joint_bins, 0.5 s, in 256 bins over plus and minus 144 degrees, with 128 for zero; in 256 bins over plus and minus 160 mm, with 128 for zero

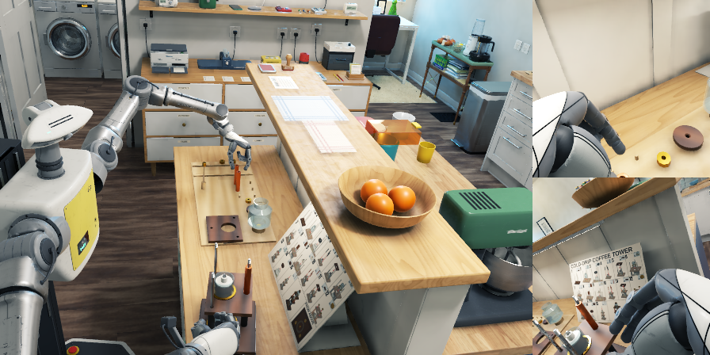R joints 20 69 3 88 -53 78 -169, 524 -359 1091, -28 82 -50, 95 33 0, 19, tips 16 33 134, 25 69 135, 6 68 135, -11 69 131. L joints 41 105 -58 86 145 -43 -20, 534 629 931, 1 -43 -90, -100 0 -1, 21, tips 14 -25 135, 16 -77 135, 6 -47 80, -11 -44 71. Torso joints 640. Base. Camera 591 -1080 1888, 3 86 -50, 100 1 8

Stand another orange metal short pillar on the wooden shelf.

128 128 128 128 128 128 128 47 128 128 128 128 128 128 128 128 128 128 128 128 128 128 128 127 129 127 127 52 128 128 128 128 128 128 128 128 128 128 128 128 128 128 128 128
